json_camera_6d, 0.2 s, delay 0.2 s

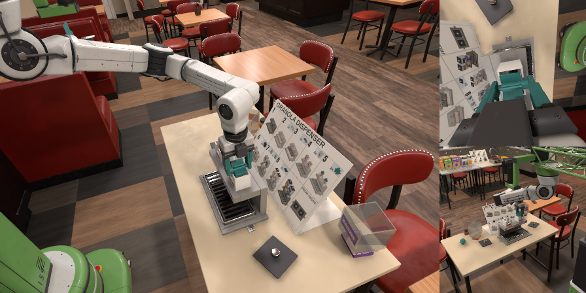R 58 65 814, 9 77 63, -94 28 -20, 61. Base. Camera 1549, -9 -77 -63
{"arm": {"position": [0.058, 0.065, 0.814], "rotation": [0.335, 0.571, -0.750, -0.938, 0.282, -0.204], "gripper": 0.061}, "base": [0.000, 0.000, 0.000]}

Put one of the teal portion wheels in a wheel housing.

{"arm": {"position": [0.060, 0.086, 0.831], "rotation": [0.334, 0.571, -0.750, -0.938, 0.282, -0.203], "gripper": 0.051}, "base": [0.000, 0.000, 0.000]}
